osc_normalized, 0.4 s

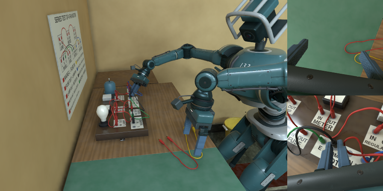R 609 -293 94, 57 39 -72, 59 -81 3, 11. L 443 358 174, 19 0 -98, 0 -100 0, 110. Base. Camera 641 956 595, -8 -92 -38, -99 10 -5

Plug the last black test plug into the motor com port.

[0.002, 0.000, -0.008, 0.012, 0.009, -0.009, 1.00, 0.000, 0.000, 0.000, 0.000, 0.000, 0.000, -1.00, 0.000, 0.000, 0.000]
